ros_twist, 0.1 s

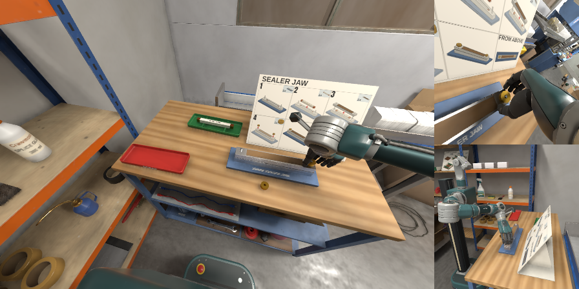R 500 -257 81, 2 1 -100, 60 -80 0, 40, tips 14 19 125, 21 74 125, 4 74 125, -13 74 122, -28 76 109. Base. Camera 130 12 519, 65 14 -75, 21 -98 0

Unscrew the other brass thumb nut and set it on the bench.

twist: {linear: {x: 0.000, y: 0.000, z: 0.000}, angular: {x: 0.01, y: 0.03, z: -1.94}}
gripper: {position: 0.040}
thumb: {thumb_x: 0.000, thumb_y: 0.000, thumb_z: 0.000}
index: {index_x: 0.000, index_y: 0.000, index_z: 0.000}
middle: {middle_x: 0.000, middle_y: 0.000, middle_z: 0.000}
ring: {ring_x: 0.000, ring_y: 0.000, ring_z: 0.000}
little: {little_x: 0.000, little_y: 0.000, little_z: 0.000}
cmd_vel: {linear: {x: 0.000, y: 0.000}, angular: {z: 0.00}}
